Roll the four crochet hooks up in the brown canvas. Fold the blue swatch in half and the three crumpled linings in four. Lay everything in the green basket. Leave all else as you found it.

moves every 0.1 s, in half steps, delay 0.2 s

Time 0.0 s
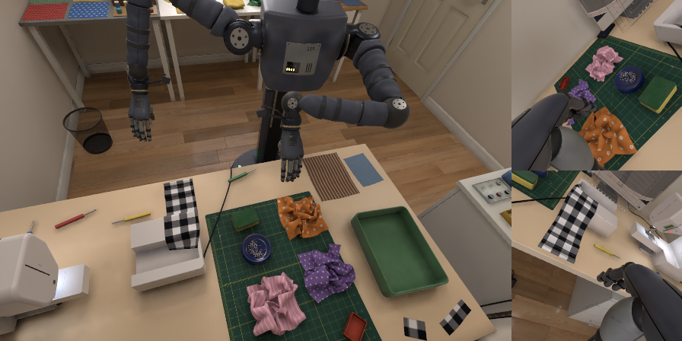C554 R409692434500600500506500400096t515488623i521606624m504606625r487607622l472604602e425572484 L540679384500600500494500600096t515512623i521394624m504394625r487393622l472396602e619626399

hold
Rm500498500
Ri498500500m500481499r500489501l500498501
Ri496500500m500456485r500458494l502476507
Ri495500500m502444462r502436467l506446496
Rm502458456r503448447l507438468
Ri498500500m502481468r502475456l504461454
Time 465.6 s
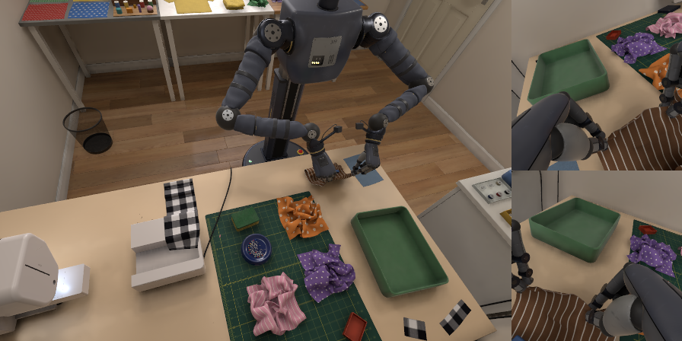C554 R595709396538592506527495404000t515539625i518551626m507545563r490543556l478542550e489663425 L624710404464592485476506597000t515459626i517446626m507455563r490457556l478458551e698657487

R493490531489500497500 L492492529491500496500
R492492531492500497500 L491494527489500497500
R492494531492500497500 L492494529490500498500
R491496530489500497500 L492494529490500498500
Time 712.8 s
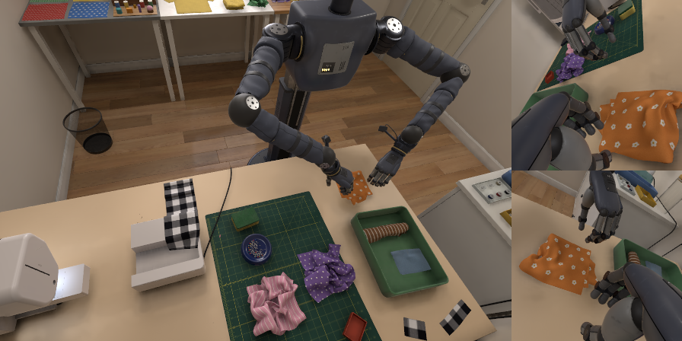C554 R598707384501600508600500490034t515522625i521571625m504572625r488572622l473574609e504621387 L644713398496600493563508578030t515475624i521431626m504431625r487430622l473428609e712637473

L499506494507466496500
L500506496505464497500
L500508496502464499500
L502508495499464498500
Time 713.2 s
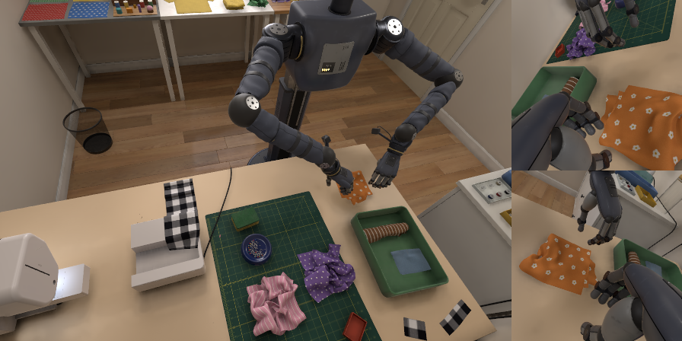C554 R598707384501600508600500490034t515522625i521571625m504572625r488572622l473574609e504621387 L644715397499600500541501591030t515475624i521431626m504431625r487430621l473428609e710643473

L500510496499464498500
L499512494500466500500
L499516494500466500500
L500520496500464500500
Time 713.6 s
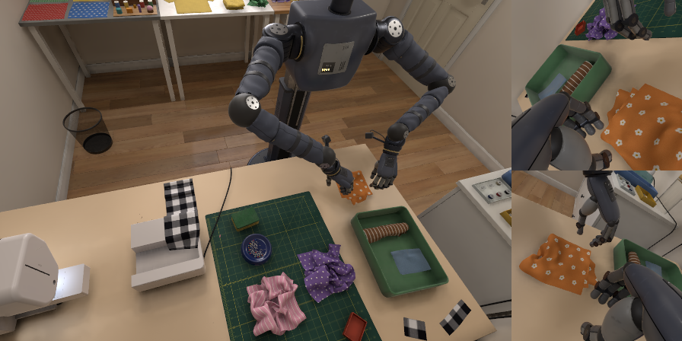C554 R598707384501600508600500490034t515522625i521571625m504572625r488572622l473574609e504621387 L645716396500600500515500599030t515475624i521431626m504431625r487430621l473428609e707649473

L501524497500464500500
L499526498499466498500e478530489
L499530498499478498500
L500532500
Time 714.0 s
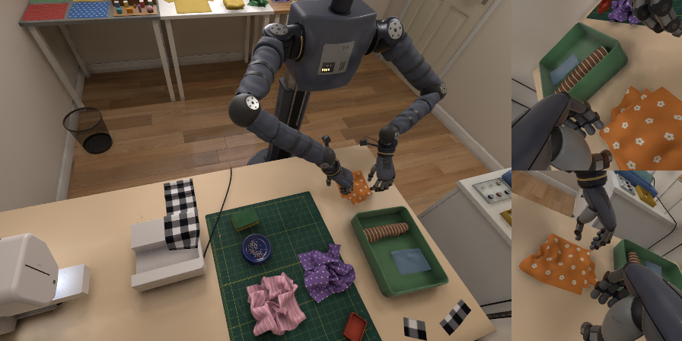C554 R598707384501600508600500490034t515522625i521571625m504572625r488572622l473574609e504621387 L645721395500600500489500599030t515475624i521431626m504431625r487430621l473428609e702657471

L501526502500498500500
L501518502
L500510500
Lt500501500
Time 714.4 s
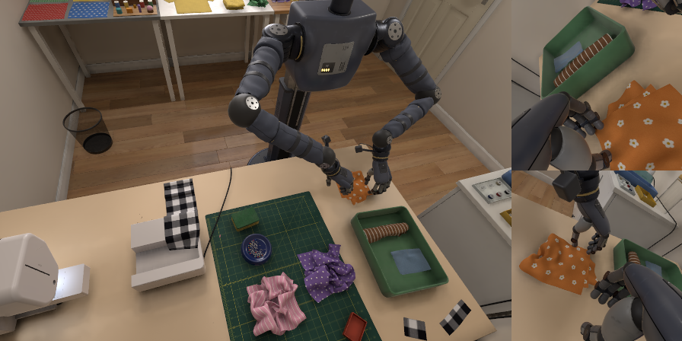C554 R598707384501600508600500490034t515522625i521571625m504572625r488572622l473574609e504621387 L645727395500600499482501598029t515475624i521431626m504431625r487430621l473428609e700659471

hold
hold
L500502500
L500506500
hold
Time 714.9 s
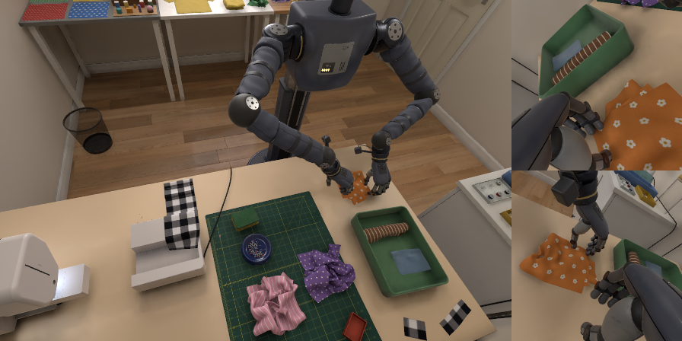C554 R598707384501600508600500490034t515522625i521571625m504572625r488572622l473574609e504621387 L645728395500600500482500598029t515475624i521431626m504431625r487430622l473428609e700660471

L498504501
Li500499500
L501504502
hold
Lt499501501
L500506500
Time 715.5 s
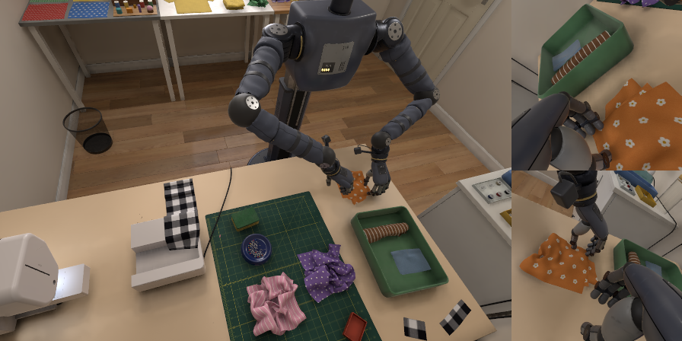C554 R598707384501600508600500490034t515522625i521571625m504572625r488572622l473574609e504621387 L645728395500600499482501598029t515475624i521431625m504431625r487430621l473428609e700660471

R500500500
L501506502
L501506502
hold
Lt500494500i500505500m500504500r500505500l500505500
L501504502
Lt500494500i500505500m500505500r500505500l500505500
Lt500494499i500506500m500505500r500505500l500505500
Lt500494499i500506500r500505500l500505500
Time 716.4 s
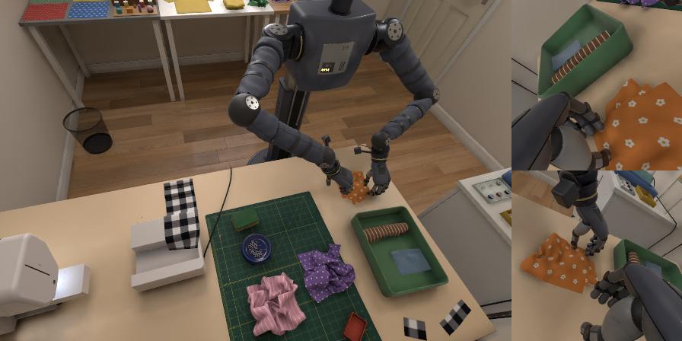C554 R598707384501600508600500490034t515522625i521571625m504572625r488572622l473574609e504621387 L644728395500600500482500598022t515472625i521435626m504434625r487435622l472432609e700660471

Lt500494499i500506499m500505500r500505500l500505500
Li500507499m500505500r500505500l500505500
Lt500496500i500506500m500505500r500505500l500505500
Lm500505500r500505500l500505500
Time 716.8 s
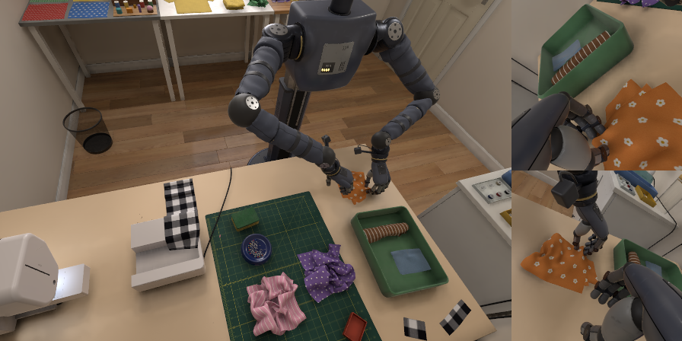C554 R598707384501600508600500490034t515522625i521571625m504572625r488572622l473574609e504621387 L645728395500600499482501598012t515466624i521440625m504440625r487440622l472438609e700660471

Lt500496500i500506500m500505500r500505500l500505500
Lt500495500i500507499m500505500r500505500l500505500
Lt500495500i500508499m500505500r500505500l500505500
Lt500493499i500508498m500506499r500505500l500505500
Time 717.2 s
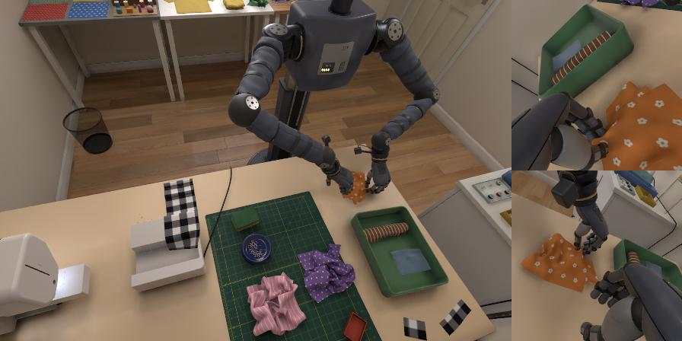C554 R598707384501600508600500490034t515522625i521571625m504572625r488572622l473574609e504621387 L645728395500600499482501598004t515464625i521444626m504445626r487446622l472444609e700660471

Lt501497499m500506499r500505500l501504500
Lt501494498i499503499m501502499r500503500
Lt501489497i499505498m501503498
Lt501484495i498507497m501503498l500501500
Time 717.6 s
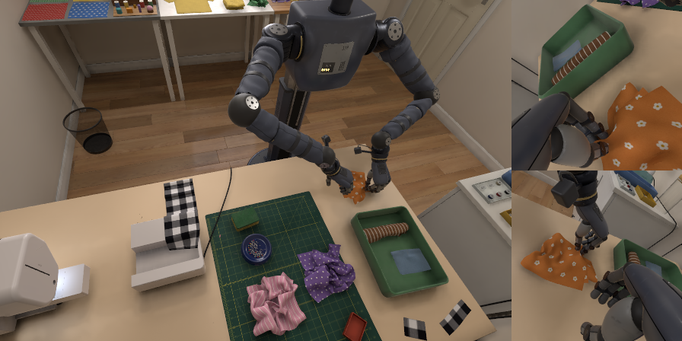C554 R598707384501600508600500490034t515522625i521571625m504572625r488572622l473574609e504621387 L645728395500600499482501598001t515465625i522449626m503449626r487452622l472450609e700660471

Lt502483495i499508497m500504498
L501504502
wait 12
L500506500
hold
hold
L501504502
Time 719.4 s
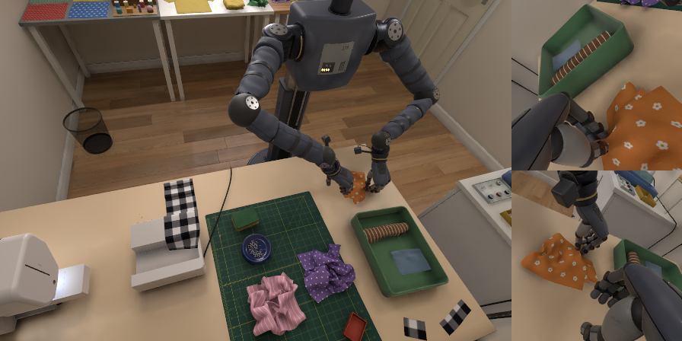C554 R598707384501600508600500490034t515522625i521571625m504572625r488572622l473574609e504621387 L645728395500600499482501598000t515463625i522448626m504448626r487453622l472451609e700660471

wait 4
L500506500
hold
hold
hold
L499494503
L500484504503502501500t502478492i498512495m501506497
L500476504503504501500t503475490i498514494m501507497
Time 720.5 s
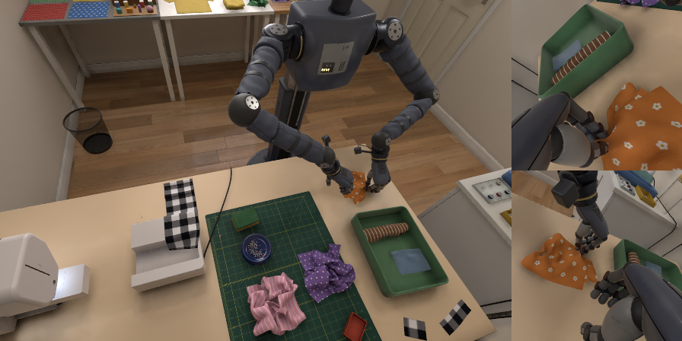C554 R598707384501600508600500490034t515522625i521571625m504572625r488572622l473574609e504621387 L645728395500600499482501598000t515463625i522448626m504448626r487453622l472451609e700660471

L499470507503504501500
L500466509502504499500t503475490
L499466512503504501500
L498468514503506501500
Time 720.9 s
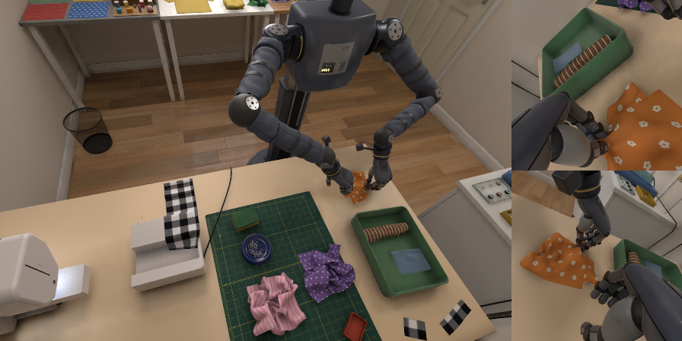C554 R598707384501600508600500490034t515522625i521571625m504572625r488572622l473574609e504621387 L645723396500600501484499599000t515462625i522448626m504448626r487453622l472451609e702657472

L498468517503506501500
L496468518503506501500
L496470522505508502500
L494470528506512503500
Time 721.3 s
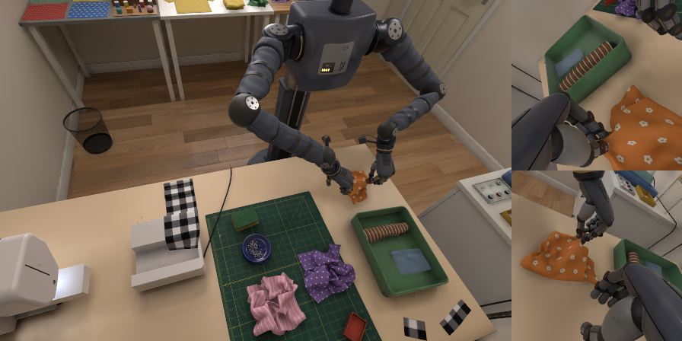C554 R598707384501600508600500490034t515522625i521571625m504572625r488572622l473574609e504621387 L644717399500600503488497599000t515462625i522448626m504448626r487453622l472451609e704654473

L492470533506512503500e519472510
L492470540508512503500
L491474543508514503500
L489480544509514504500
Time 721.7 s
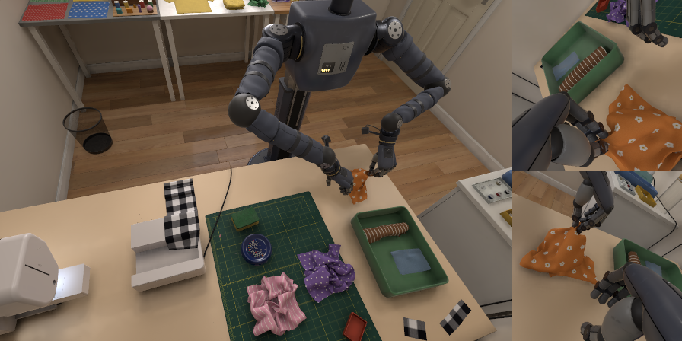C554 R598707384501600508600500490034t515522625i521571625m504572625r488572622l473574609e504622387 L643709406498600507496493600000t515462625i522448626m504448626r487453622l472451609e708648476

L491488543509512504500
L490496541506512503500
L489504544506512503500
L489510544509510504500
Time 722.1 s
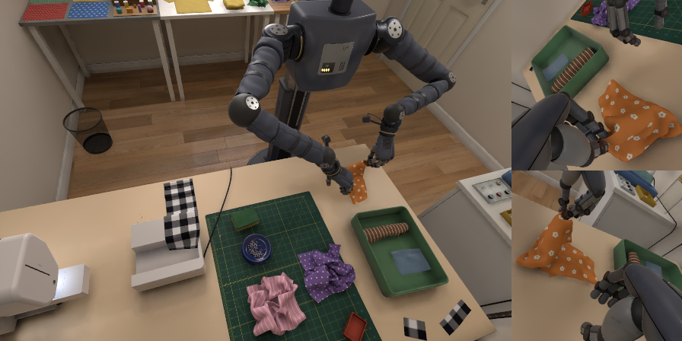C554 R598707384501600508600500490034t515522625i521571625m504572625r488572622l473574609e503621387 L641705416497599513506487599000t515462625i522448626m504448626r487453622l472451609e711645480

L490514541509510504500
L490518541507510505500
L491520539507510505500
L492520536506510503500
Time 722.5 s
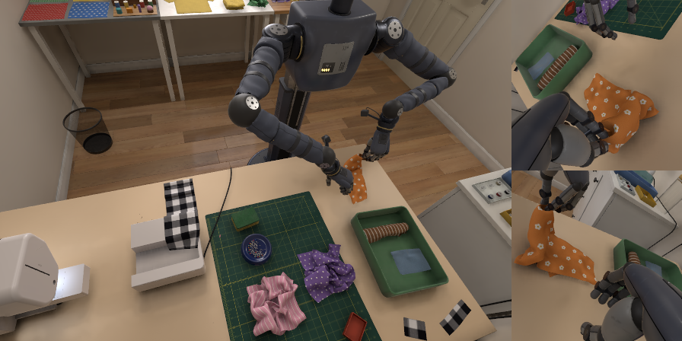C554 R598707384501600508600500490034t515522625i521571625m504572625r488572622l473574609e503621387 L638708425495598519514482597000t515462625i522448626m504448626r487453622l472451609e712644484

L492520533505508502500
L494520528504506503500
L493520526501506502500
L495522525501506502500
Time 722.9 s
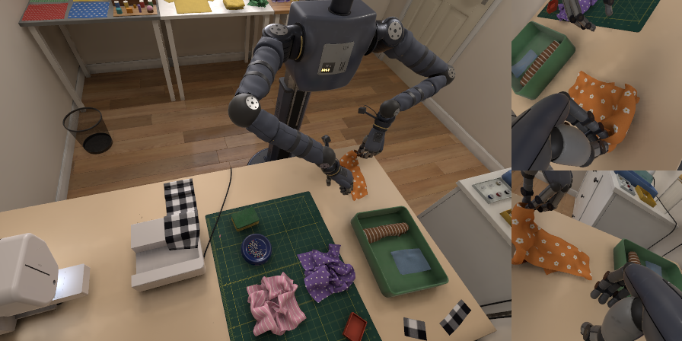C554 R598707384501600508600500490034t515522625i521571625m504572625r488572622l473574609e503621387 L637711432494597523520478595000t515462625i522448626m504448626r487453622l472451609e713644487

L494522523501504502500
L495522521501504502500e501500506
L498522517
L498520514501504502500
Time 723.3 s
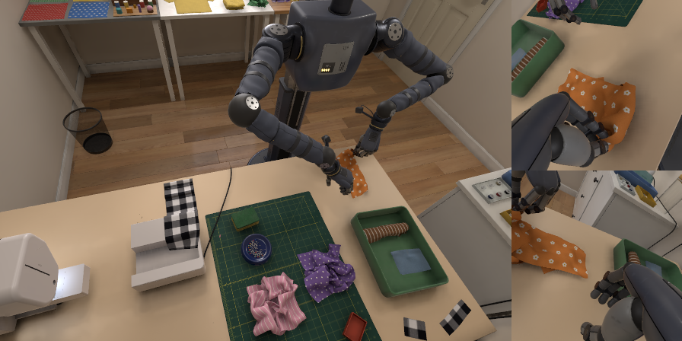C554 R598707384501600508600500490034t515522625i521571625m504572625r488572622l473574609e503621387 L636717438494597524525478594000t515462625i522448626m504448626r487453622l472451609e713645490

L498518513
L497510508
hold
L500500500
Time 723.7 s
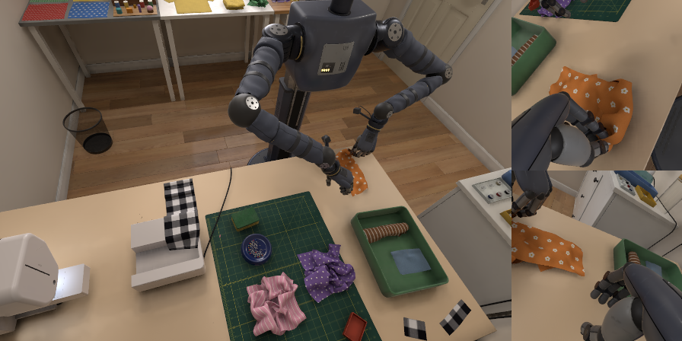C554 R598707384501600508600500490034t515522625i521571625m504572625r488572622l473574609e503621387 L635721441494597525527477594000t515462625i522448626m504448626r487453622l472451609e712646491

hold
hold
R505500502499500503500
R513500502
R525502505498498505500
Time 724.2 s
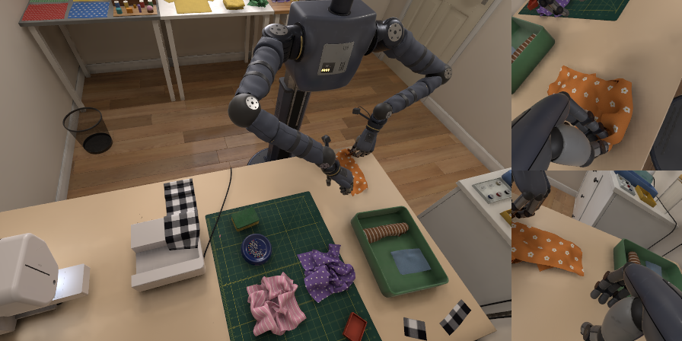C554 R598707384501600508600500490034t515522625i521571625m504572625r488572622l473574609e504621387 L635721441494597525527477594000t515462625i522448626m504448626r487453622l472451609e712646491

R533504508497496506500
R542504507494496510500
R548506509492496511500
R550510510493496513500
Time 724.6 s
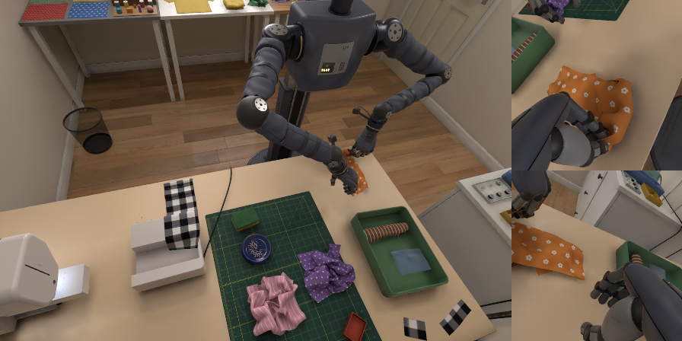C554 R605708385495600506600505492034t515522625i521571625m504572625r488572622l473574609e512622385 L635721441494597525527477594000t515462625i522448626m504448626r487453622l472451609e712646491

R548516511493496513500
R548520509491494514500e575502497
R545524508491494514500e577502501
R540528508490494516500
